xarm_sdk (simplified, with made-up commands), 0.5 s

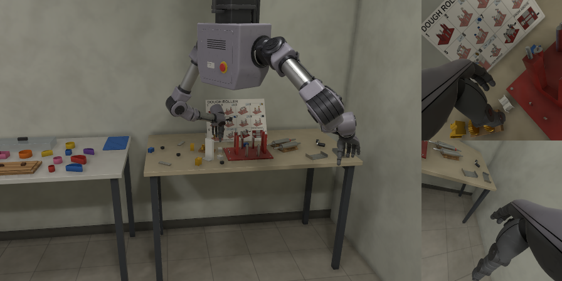R 320 -385 232, 0 0 -100, 94 34 0, 96, tips 15 -12 123, 26 105 124, 5 106 125, -16 106 122, -40 102 103. L 297 448 99, 0 -1 -100, -67 -75 1, 56, tips 15 -11 124, 24 -83 126, 5 -82 125, -14 -82 122, -36 -83 109. Base. Camera -983 -1166 822, 56 75 -34, 80 -60 0
right.set_servo_cartesian([320.0, -385.0, 231.9, 180.0, 0.0, 109.9])
right.set_gripper_position(850)
right.move_thumb(15.1, -12.1, 123.1)
right.move_index(25.9, 105.5, 124.4)
right.move_middle(5.0, 106.4, 125.3)
right.move_ring(-16.1, 106.2, 121.7)
right.move_little(-39.7, 102.0, 103.2)
left.set_servo_cartesian([297.1, 448.0, 98.6, 179.5, -0.5, -41.8])
left.set_gripper_position(494)
left.move_thumb(15.3, -11.4, 124.4)
left.move_index(23.7, -82.7, 125.8)
left.move_middle(5.0, -81.7, 125.3)
left.move_ring(-14.0, -82.4, 121.7)
left.move_little(-35.6, -83.2, 109.3)
base.move(0.0, 0.0, 0.0)

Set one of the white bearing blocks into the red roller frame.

right.set_servo_cartesian([320.0, -384.8, 231.9, 180.0, -0.1, 109.9])
right.move_thumb(15.0, -12.0, 123.1)
right.move_index(25.9, 105.4, 124.4)
right.move_ring(-16.1, 106.2, 121.8)
left.set_servo_cartesian([303.7, 461.1, 54.0, 179.9, 0.0, -32.7])
left.set_gripper_position(370)
left.move_thumb(15.4, -18.4, 124.3)
left.move_index(23.3, -77.2, 125.3)
left.move_middle(5.0, -77.8, 125.4)
left.move_ring(-14.1, -79.4, 121.7)
left.move_little(-34.9, -80.1, 109.4)
base.move(-0.1, 0.1, 0.0)
